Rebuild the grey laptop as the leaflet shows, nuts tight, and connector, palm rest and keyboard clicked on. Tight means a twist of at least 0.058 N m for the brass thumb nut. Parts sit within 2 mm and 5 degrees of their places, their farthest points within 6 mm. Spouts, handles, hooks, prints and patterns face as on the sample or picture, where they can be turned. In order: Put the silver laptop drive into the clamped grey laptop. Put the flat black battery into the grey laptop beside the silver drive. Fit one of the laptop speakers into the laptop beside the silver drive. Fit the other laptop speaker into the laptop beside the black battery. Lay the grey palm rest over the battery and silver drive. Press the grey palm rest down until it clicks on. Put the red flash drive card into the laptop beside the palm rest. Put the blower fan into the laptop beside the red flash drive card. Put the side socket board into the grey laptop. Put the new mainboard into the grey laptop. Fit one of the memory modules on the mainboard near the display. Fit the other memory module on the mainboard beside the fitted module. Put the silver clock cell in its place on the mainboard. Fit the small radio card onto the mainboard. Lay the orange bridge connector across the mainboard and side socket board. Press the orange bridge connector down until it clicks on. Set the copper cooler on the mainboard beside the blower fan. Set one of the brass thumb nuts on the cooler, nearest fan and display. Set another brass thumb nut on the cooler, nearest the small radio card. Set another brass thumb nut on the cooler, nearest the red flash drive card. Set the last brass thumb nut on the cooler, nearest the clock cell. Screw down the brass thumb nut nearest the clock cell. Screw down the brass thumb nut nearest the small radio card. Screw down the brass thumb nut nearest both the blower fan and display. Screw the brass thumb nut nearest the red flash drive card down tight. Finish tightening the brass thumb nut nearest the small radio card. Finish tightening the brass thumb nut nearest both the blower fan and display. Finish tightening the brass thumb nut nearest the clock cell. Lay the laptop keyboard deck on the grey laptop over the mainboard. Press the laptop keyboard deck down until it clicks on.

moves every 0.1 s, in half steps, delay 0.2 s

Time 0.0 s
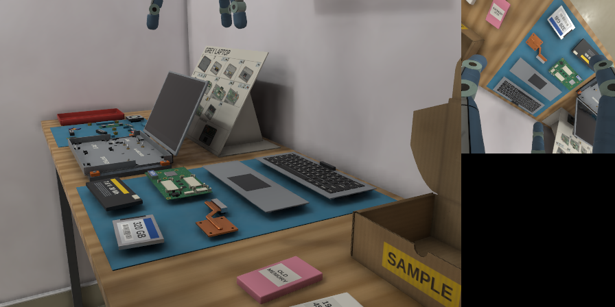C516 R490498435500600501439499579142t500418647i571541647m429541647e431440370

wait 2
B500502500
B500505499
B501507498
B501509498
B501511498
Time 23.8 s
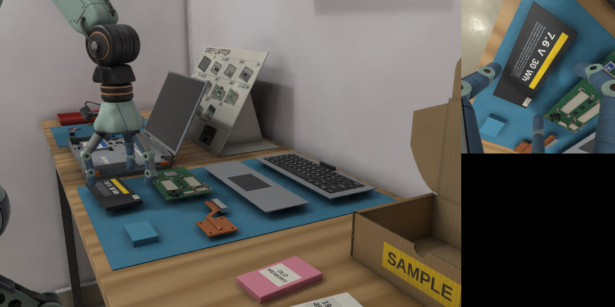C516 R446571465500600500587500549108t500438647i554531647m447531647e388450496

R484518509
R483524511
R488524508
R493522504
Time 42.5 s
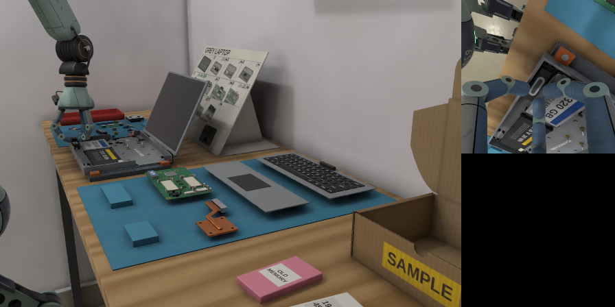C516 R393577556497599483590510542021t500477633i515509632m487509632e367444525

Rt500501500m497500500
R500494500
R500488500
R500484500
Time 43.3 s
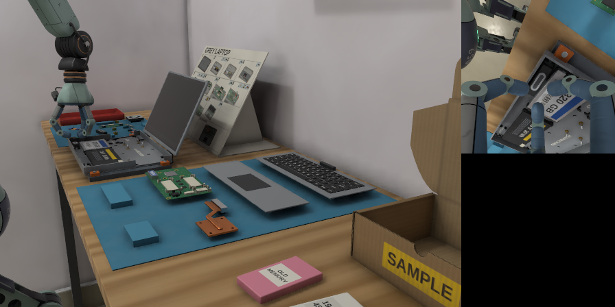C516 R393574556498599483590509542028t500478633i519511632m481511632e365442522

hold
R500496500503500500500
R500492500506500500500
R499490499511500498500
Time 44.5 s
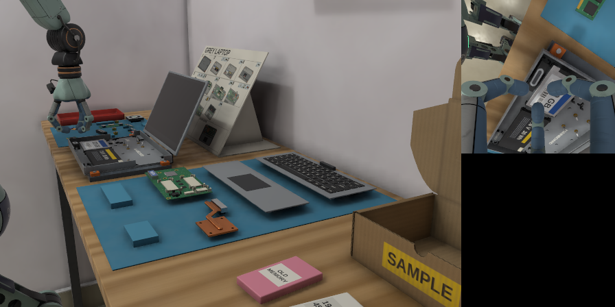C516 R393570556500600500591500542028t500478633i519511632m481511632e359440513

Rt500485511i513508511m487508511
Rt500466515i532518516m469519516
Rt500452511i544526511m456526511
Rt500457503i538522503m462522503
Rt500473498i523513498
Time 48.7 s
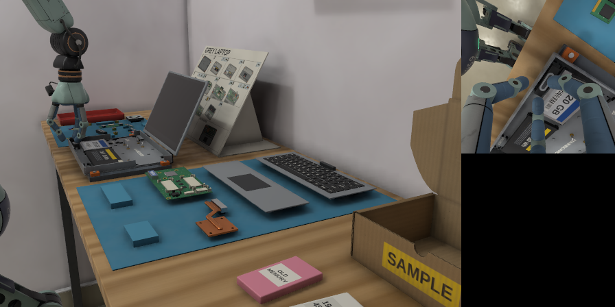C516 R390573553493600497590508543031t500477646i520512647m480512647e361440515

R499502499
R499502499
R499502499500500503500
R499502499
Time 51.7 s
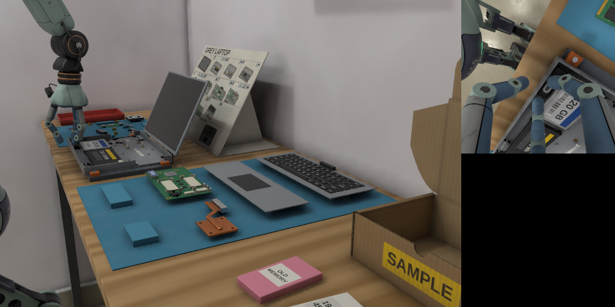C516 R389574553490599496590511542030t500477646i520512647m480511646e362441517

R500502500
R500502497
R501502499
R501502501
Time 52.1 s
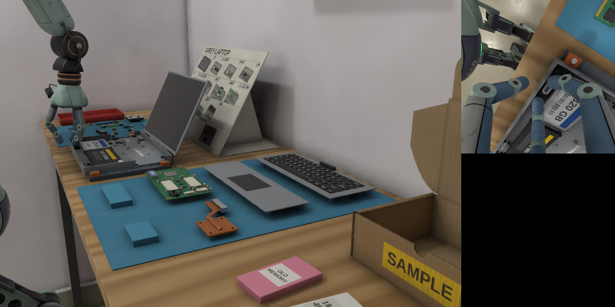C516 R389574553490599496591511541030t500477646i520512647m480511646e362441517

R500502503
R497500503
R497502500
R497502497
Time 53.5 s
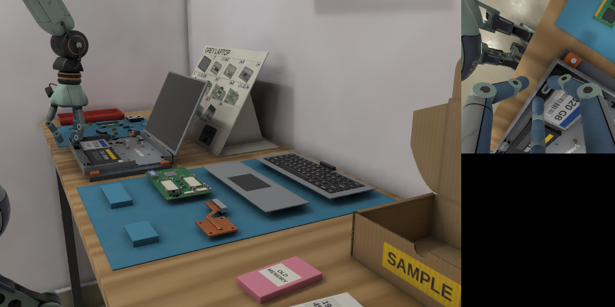C516 R389573554490599496591510541030t500477646i520511647m480511646e361440516

R506498503
hold
hold
R500498500500500497500
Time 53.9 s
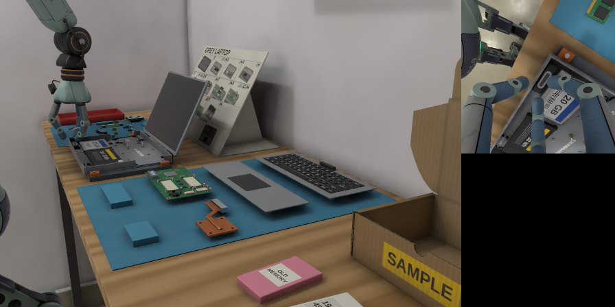C516 R391572555490599496591511541030t500477646i520511647m480511646e362441516

R500496500502500496500
R500494500505500493500
R500494500505500490500
R499496499503500489500
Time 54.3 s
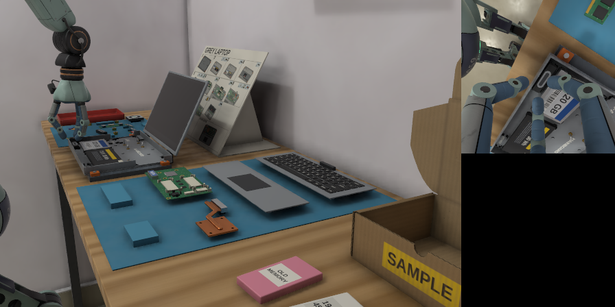C516 R391571555492600497591508541030t500477646i520511647m480511646e360440515

R499498499505500490500
R500498500503500494500
R500498500
hold
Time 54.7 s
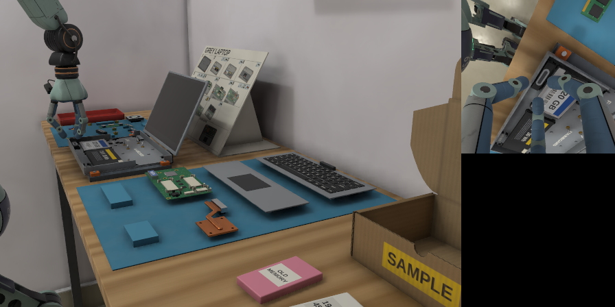C516 R391570555500600501591500541030t500477646i520511647m480511646e357439512

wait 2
Rt500492503i507504502m492504503
Rt500473506i523513505m477513505
Rt500460504i536521503m460523503
Rt500454498i542525498m459524498
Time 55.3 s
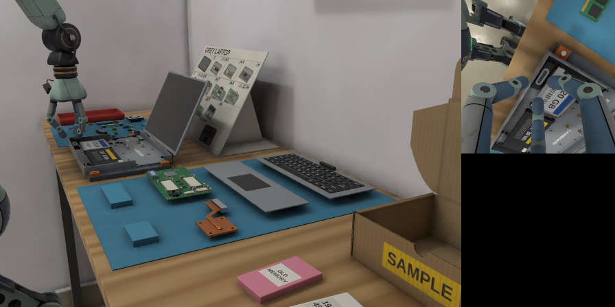C516 R391570555500600500591500541039t500472648i524514648m476513648e357439512

Rt500469495i531518495m470518495
Rt500483495
Rt500492497
Rt500496499m498501499
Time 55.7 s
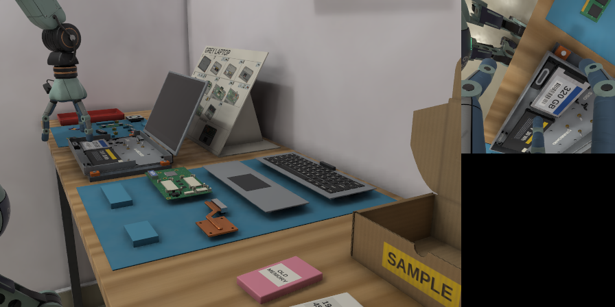C516 R391570555500600500591500541139t500423648i567539648m433539648e357439512

Rt500497499
Rt500499500
R500500503t500501501
R501500507t500507501i495497500m505497500
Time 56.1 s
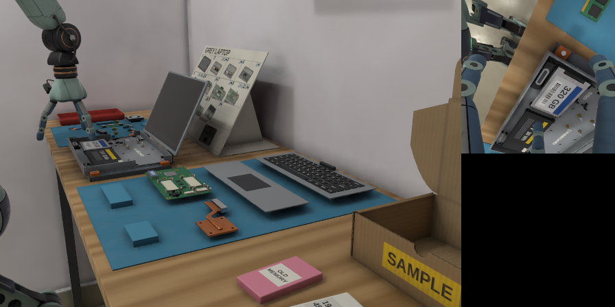C516 R391570555500600500591500541142t500417646i571541647m429541647e357439512

R502500514500498500500t500513500i490494500m510494500
R503498519i491494499m509495499
R502498523500496500500t500509499i491495499m509495499
R503496527500496500500t500506500i491495500m509495500
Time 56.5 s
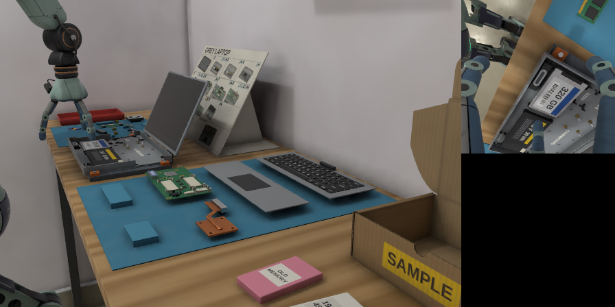C516 R391570557500600500591500542130t500427647i563536647m437537647e358439513

R504496529500496500500t500505500i490494500m510494500
R504498529500496500500t500506500i490494500m510494500
R504498529500496500500t500507500i490494500m510494500
R504496529500496500500t500508500i490494500m510494500
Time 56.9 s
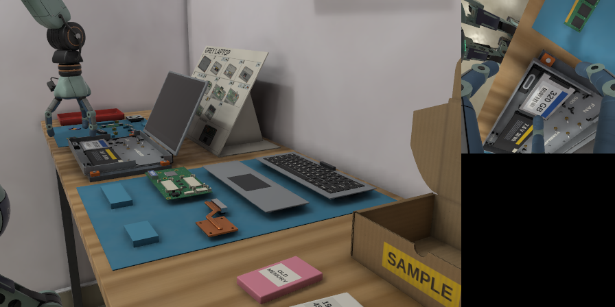C516 R392569563500600500590500545107t500435647i552530647m448530647e360440516

R504496529500496500500t500508500i490494499m510494499
R504498529500496500500t500508500i490494495m510494495
R504498529500496500500t500508500i490494491m510494491
R503498530500496500500t500509500i489494488m511493488
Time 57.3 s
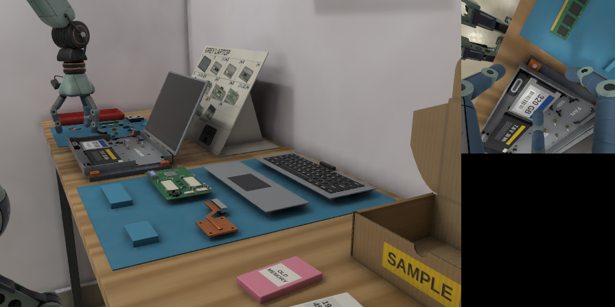C516 R393569569500600500588500547082t500445647i540523646m460523646e362441520

R503498527500496500500t500511495i490495491m510494491
R504498529501496499500t500512491i491495495m509495495
R504500529503496500500t500511488i496498498m504498498
R504500529501496501500t500512490i496497499m504498499
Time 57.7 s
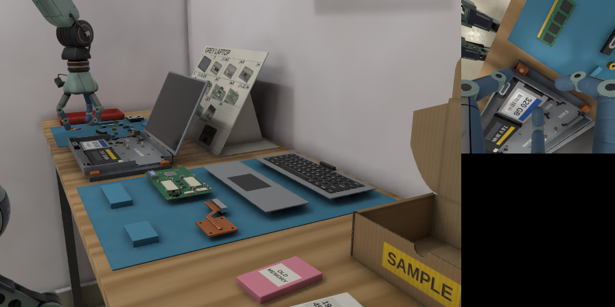C516 R394568575500600499587500550052t500458644i526515634m474515634e364442523

R504500529500496500500t500510495
R503500530500496500500t500507498
R503500530500496500500t500504500i499500500
R504500529500496500500t500495502i496498498m504498498
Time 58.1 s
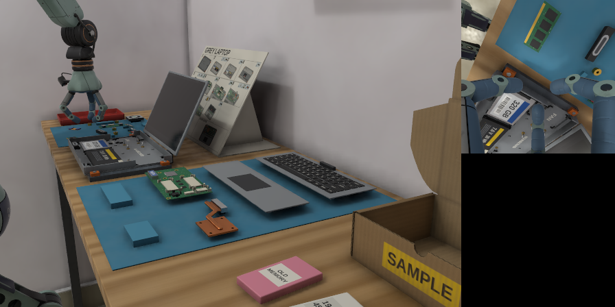C516 R394568582500600500585500553036t500472633i522512633m478512633e366444527

R504500529500496500500t500495501i499500500m501500500
R503502527500496500500t500503499
R504504529500496500500
R504504529501496499500
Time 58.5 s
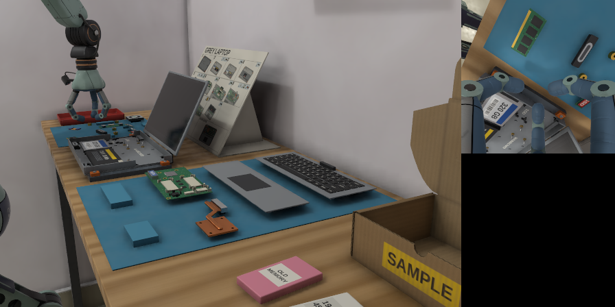C516 R395568588500600500583500555034t500470634i520511632m480512632e368446532

R503508527501496499500
R503508527500496500500i501500500
R505510526500496500500
R504510529501496501500
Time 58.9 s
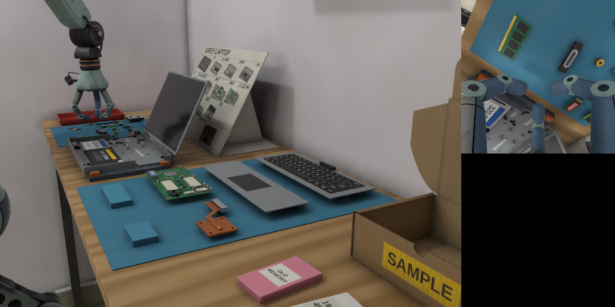C516 R396570594500600500582500558031t500476633i520512632m480512632e369448536

R503510527500496500500
R503508527500496500500
R503510527500496500500
R505510526501496499500
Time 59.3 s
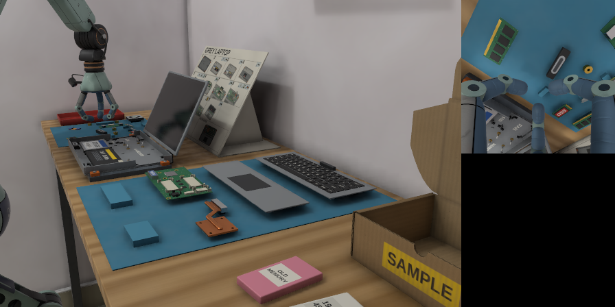C516 R397572600500600499580500560032t500476633i521512632m480512632e371451541

R505510526501496499500
R503510524500496500500
R503512521500496500500
R502512517
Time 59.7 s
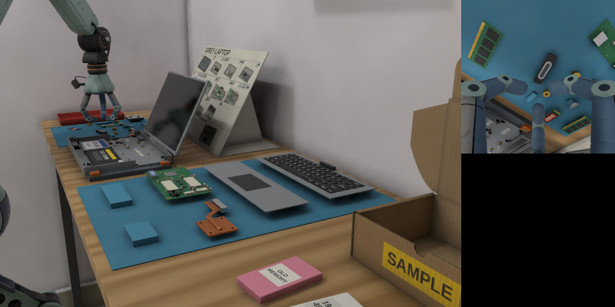C516 R398574606500600500578500563032t500476633i521512632m480512632e373454546

R502510511
R500508506
R500504503
hold
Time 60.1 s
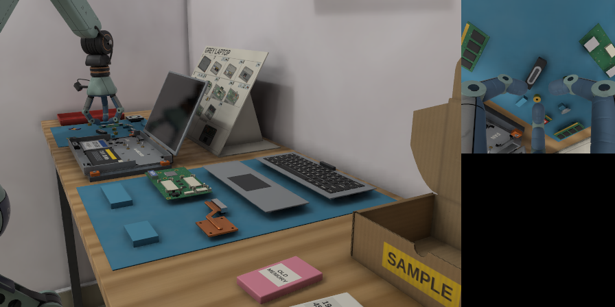C516 R398576609500600500577500564032t500476633i521512632m480512632e373456549

hold
R496504501500498500500
R490508504
R484514506
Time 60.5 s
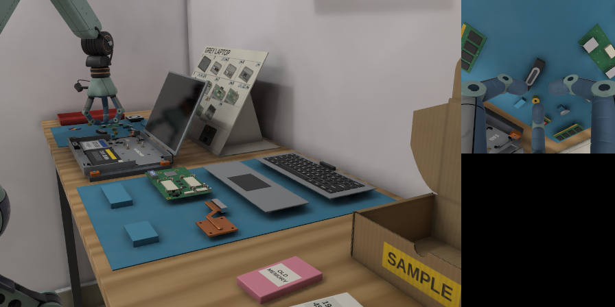C516 R398577609500600500577500564032t500476633i521512632m480512632e373456549

R484520506501498501500
R488522505
R491518502
R496514501
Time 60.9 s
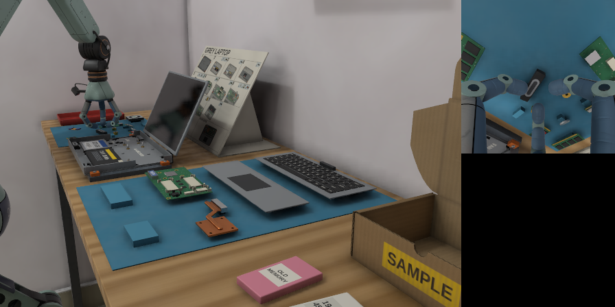C516 R395581611500600500576500565032t500476633i521512632m480512632e373457551

R499508501
R500504500
hold
hold
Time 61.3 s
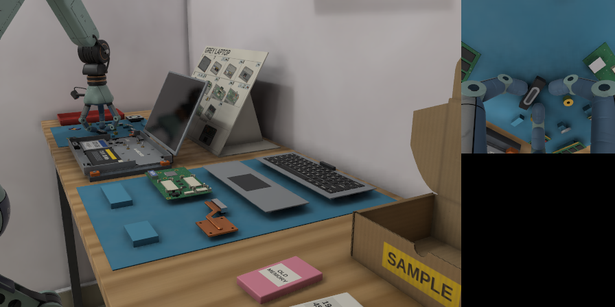C516 R394583611500600500576500565032t500476633i521512632m480512632e374458553

hold
Rt500505500i496498500m504497500
hold
Ri496498500m504497500
Rt500504500i496498500m504498500
Ri496498500m504498500
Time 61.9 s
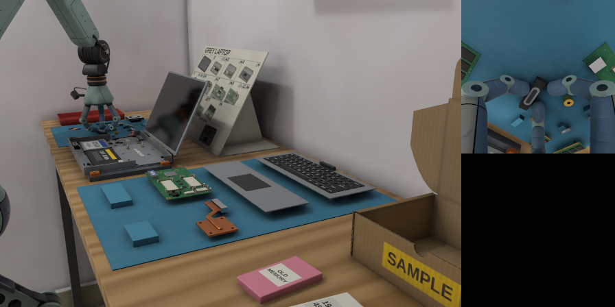C516 R394583611500600500576500565024t500480633i518510632m483510632e374458553

Rt500503500i496498500m504498500
Rt500499500i496497500m500499500
Ri496497500m499500500
Ri495497500
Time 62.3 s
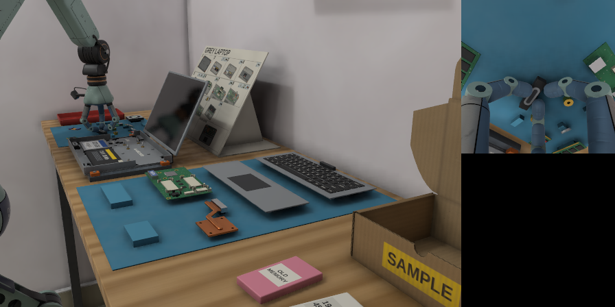C516 R394583611500600500576500565017t500483633i514509633m487508633e374458553

Rt500501499i499499499m502499499
Rt500503499i499498498m504498498
hold
Rt500503499
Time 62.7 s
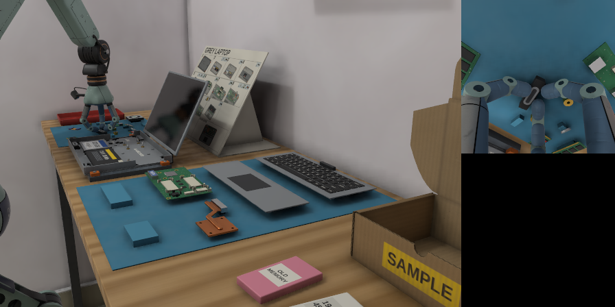C516 R394583611500600500576500565015t500482633i511507633m486508633e374458553

Rm501498499
Rm500498500
hold
hold
